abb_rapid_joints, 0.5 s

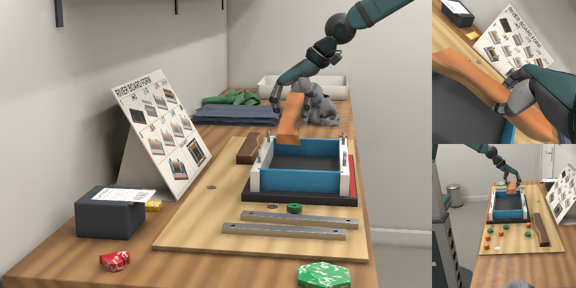R joints 92 11 111 21 -3, 51 -533 182, -3 0 -100, 0 -100 0, 40, tips 14 19 124, 20 74 125, 4 75 125. Torso joints 595. Base. Camera 1590 -407 462, -95 -20 -23, -20 98 -1
MoveAbsJ [92.4,10.5,111.1,21.4,-3.1], vmax, fine, tool0;
g_MoveTo 40.4;
Set_thumb [14.1,19.0,124.2];
Set_index [19.7,74.0,124.9];
Set_middle [4.0,74.7,125.2];
Set_torso [594.6];
Set_base [0.0,0.0,0.0];

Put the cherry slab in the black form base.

MoveAbsJ [91.9,12.0,112.4,19.3,-2.7], vmax, fine, tool0;
g_MoveTo 25.4;
Set_thumb [18.2,57.9,110.2];
Set_index [19.8,48.4,117.0];
Set_middle [4.3,60.0,120.3];
Set_base [0.1,0.0,0.0];
